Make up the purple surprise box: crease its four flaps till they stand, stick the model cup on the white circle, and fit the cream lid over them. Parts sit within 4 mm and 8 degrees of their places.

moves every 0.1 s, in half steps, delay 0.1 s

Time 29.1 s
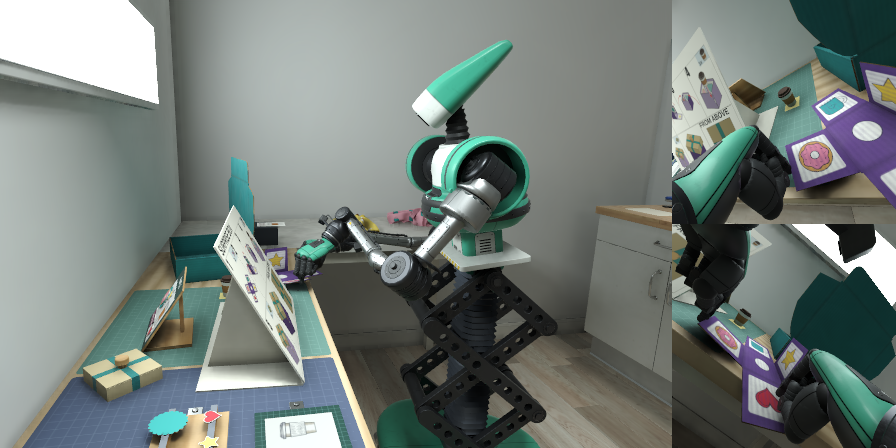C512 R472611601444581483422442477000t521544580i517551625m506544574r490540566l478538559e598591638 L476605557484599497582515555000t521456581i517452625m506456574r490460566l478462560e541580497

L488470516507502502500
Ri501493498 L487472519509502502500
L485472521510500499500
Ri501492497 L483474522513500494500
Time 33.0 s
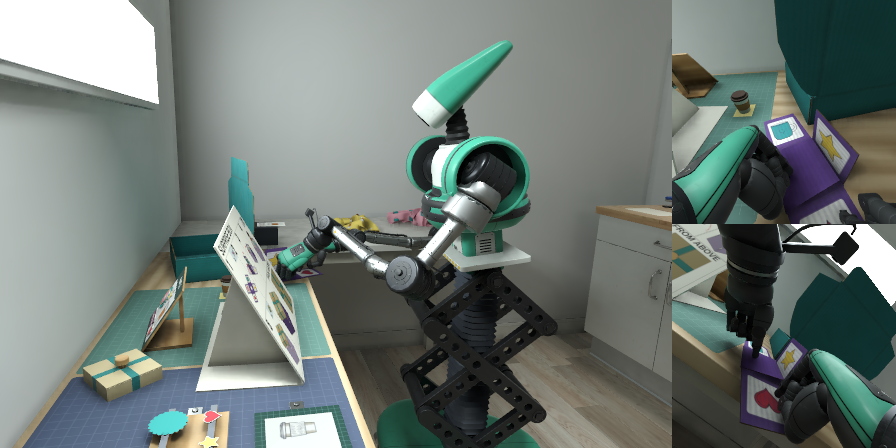C512 R471610601444581483422442477000t521544580i519548625m506544574r490540566l478538559e597591638 L461608578479586547587495549000t521456581i517453624m506456574r490460566l478462560e544583503

L509478487i498493502
Ri500490496 L516448470i498493502e496494474
Ri500490496 L524426455494500495500i500498500e490488467
L528430448486502494500i501503499e487486469
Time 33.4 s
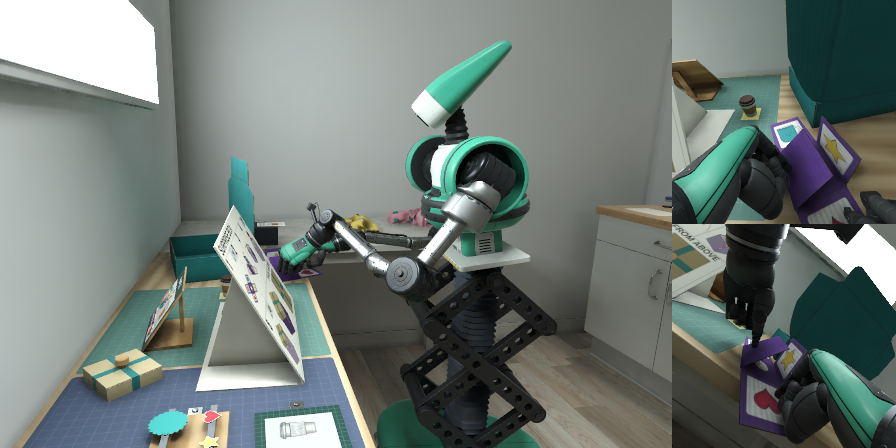C512 R471610601444581483422442477000t521544580i518547624m506544574r490540566l478538559e597591638 L463603575479586546587494549000t521456581i516448626m506456574r490460566l478462560e545583500

L513460459482510503500i501505499
L492492473481520514500i501504499
L482510480483526520500i500502499
L480512483483526522500
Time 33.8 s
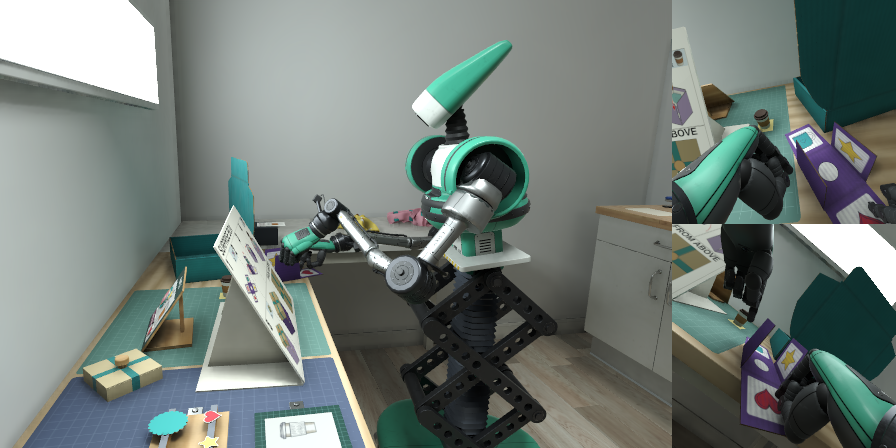C512 R471610601444581483422442477000t521544580i517547624m506544574r490540566l478538559e597591638 L465595567480590538590502543000t521456581i517452625m506456574r490460566l478462560e543581493

L481514485484526523500
L479514485484526523500i500498501
Ri501491497 L477514486483526522500i500498501
L476514488483526522500
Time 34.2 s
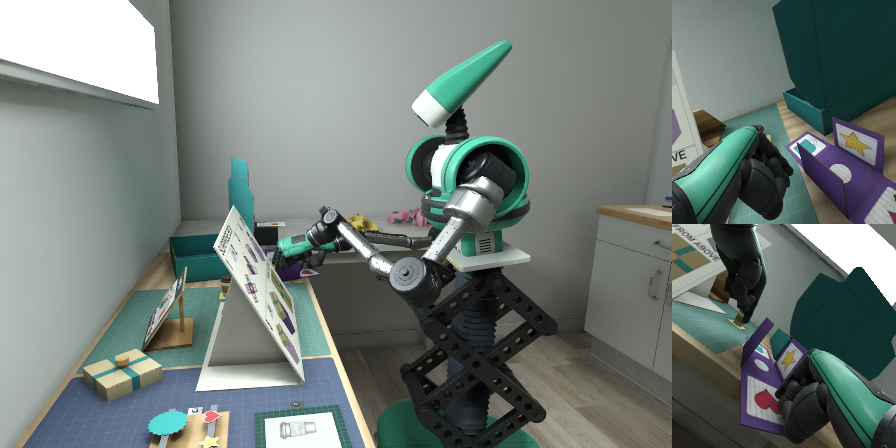C512 R471610601444581483422442477000t521544580i517547624m506544574r490540566l478538559e597591638 L460598562471590531595524521000t521456580i518454624m506456574r490460566l478462560e544579485

Ri501492497 L473514493484528523500
L467514495484528523500
Ri501493497 L461514501484526523500
Ri501492497 L458514506483526522500e482482495
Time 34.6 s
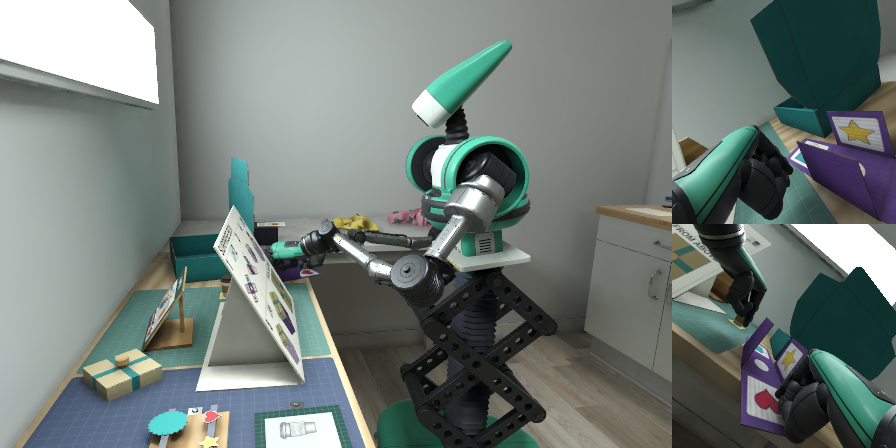C512 R471610601444581483422442477000t521544580i517547624m506544574r490540566l478538559e597591638 L454600561462588526592540499000t521456581i518452624m506456574r490460566l478462560e544577479

Ri501493497 L455514511483526522500e477480500
Ri501492497 L451514512484526523500e478482504
Ri500494498 L451514512484526523500
L455512511485524521500
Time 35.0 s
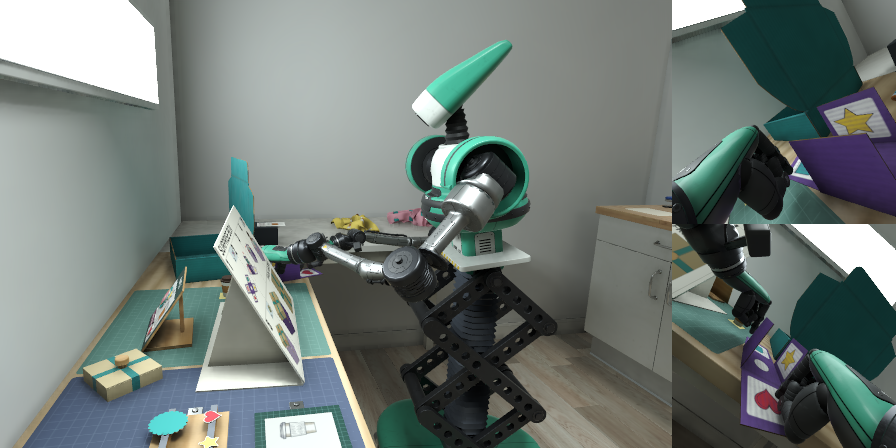C512 R471610601444581483422442477000t521544580i517547624m506544574r490540566l478538559e597591638 L444603563452584524582553476000t521456581i518452625m506456574r490460566l478462560e540573479

L473508508491516513500
hold
L498500501
hold
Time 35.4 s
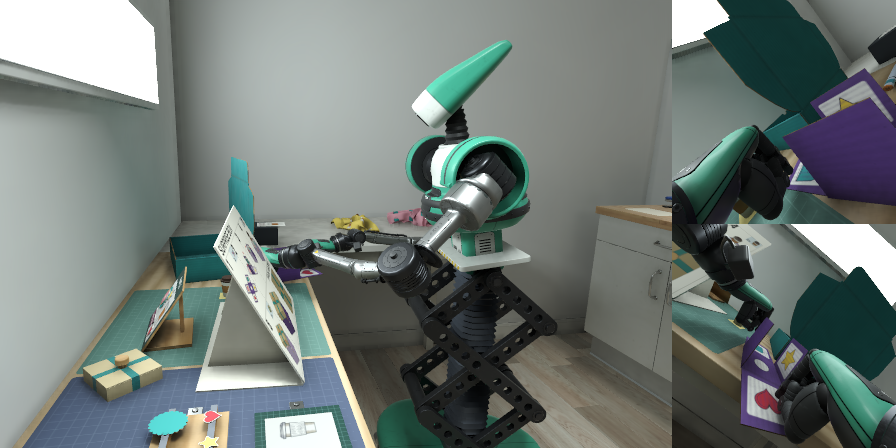C512 R471610601444581483422442477000t521544580i517548624m506544574r490540566l478538559e597591638 L439605564448582524575557466000t521456581i518452625m506456574r490460566l478462560e537571481

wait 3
L497500503
hold
Ri500494498
hold
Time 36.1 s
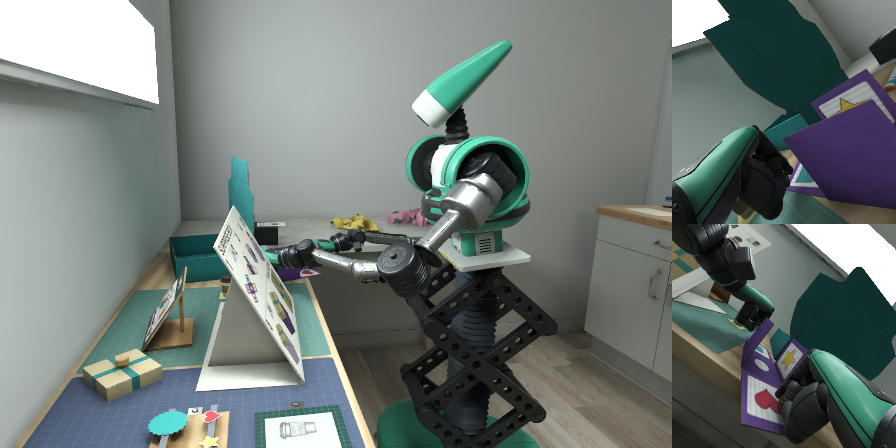C512 R471610601444581483422442477000t521544580i517548624m506544574r490540566l478538559e597591638 L438605564448582524575557466000t521456581i518452625m506456574r490460566l478462560e537571481

hold
R500512500 L500514500
R500510500 L502528499
Ri501493497 L502534499498498501500
L501528498
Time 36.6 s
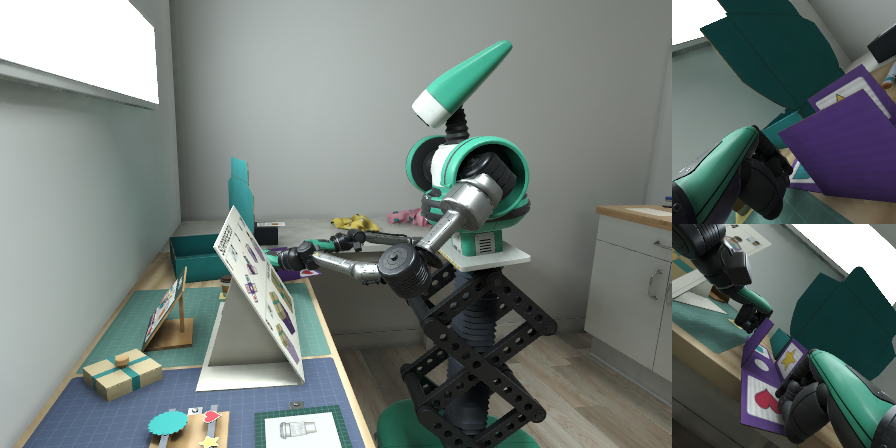C512 R471610601444581483422442477000t521544580i517548625m506544574r490540566l478538559e597591638 L439607564448582524575557466000t521456581i518452625m506456574r490460566l478462560e538572482

L500516500
Ri500494497
R500510500i500494498 Li500501500
Ri500495498
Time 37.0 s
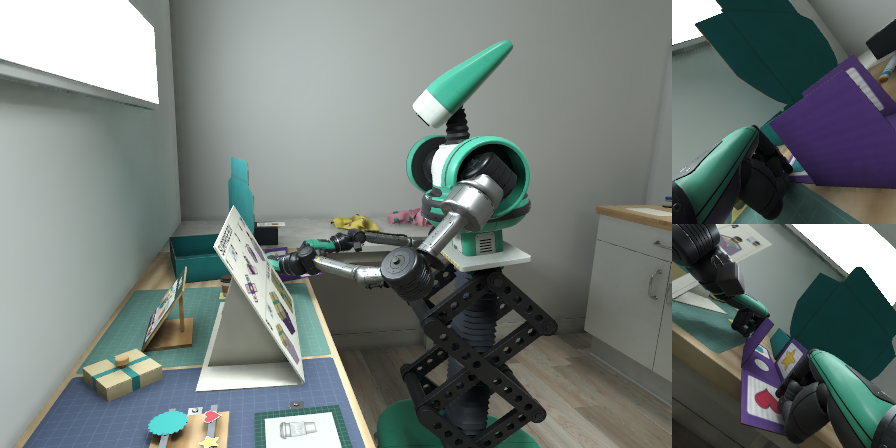C512 R471610601444581483422442477000t521544580i517549625m506544574r490540566l478538559e597591638 L439609564447581523574558467000t521456581i517451625m506456574r490460566l478462560e539574483

Ri500494498 L499512498
R499510502i501491497 L501510498i500501499
R497510503i501493497 L503508497i500502499
R494508508501502498500i501493497 L507508496499498498500i500502499
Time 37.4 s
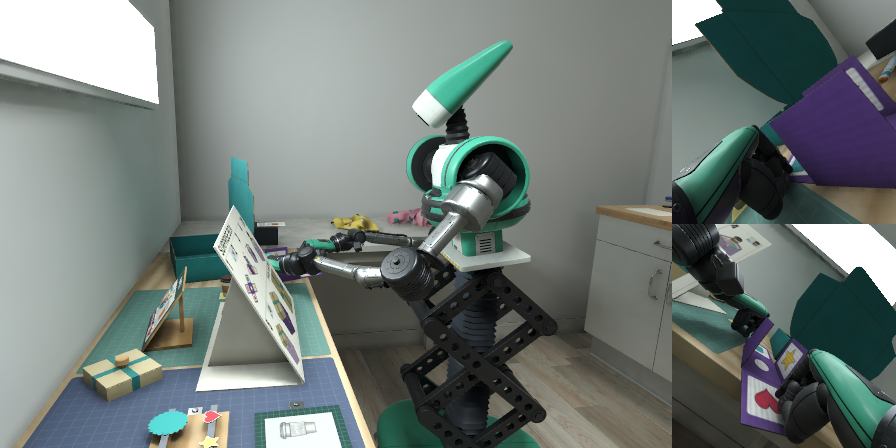C512 R471610601444581483422442477000t521544580i517548625m506544574r490540566l478538559e597591638 L439609564447581523574558467000t521456581i517451625m506456574r490460566l478462560e539574483

R493510512 L513508494499496498500
R491510517501502498500 L520508490499496498500
R485512521501502498500 L524508489500494500500
R482512524501504498500 L528508490500494500500
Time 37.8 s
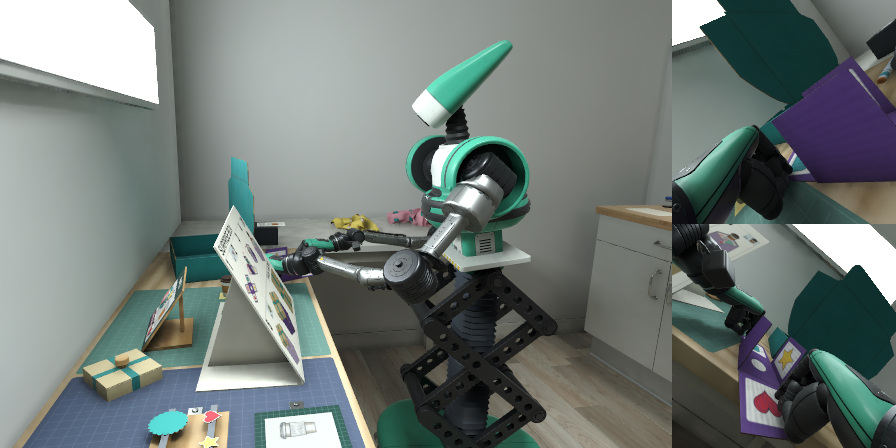C512 R470610603444581484422442477000t521544580i518545623m506544574r490540566l478538559e596591638 L442609563447582523575558468000t521456581i517452625m506456574r490460566l478462560e541575482

R480512525501506498500 L531508491499494498500
R476512524i500497499 L535508492499494498500e520508484
R474512524501504496500 L538508493499492498500
R473514522501506496500i499500500 L539508497499492498500
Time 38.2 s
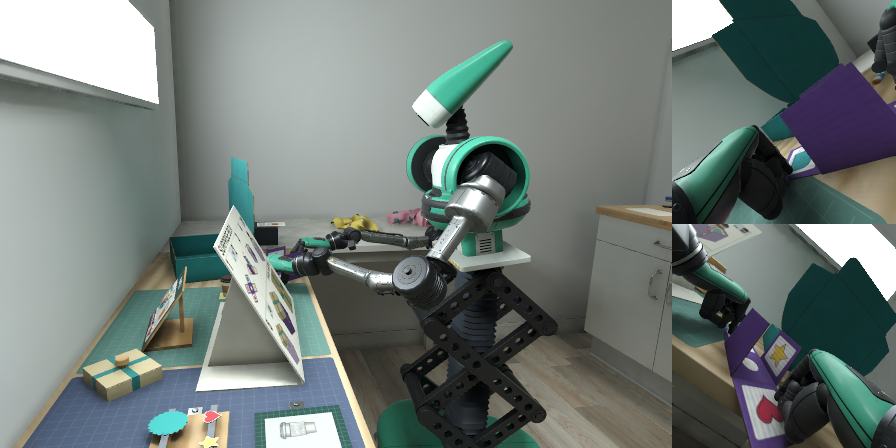C512 R466610607443581485422441480000t521544580i518543622m506544574r490540566l478538559e594591639 L448609561446581521576558471000t521456580i517452624m506456574r490460566l478462560e546578479

R474512518501506498500i499499500 L539508499499492498500
R473512516i499500500 L540508501499494498500
R473512514501504498500i499500500 L538508503499494498500
R476510511499506498500i499499500 L535508506498494499500
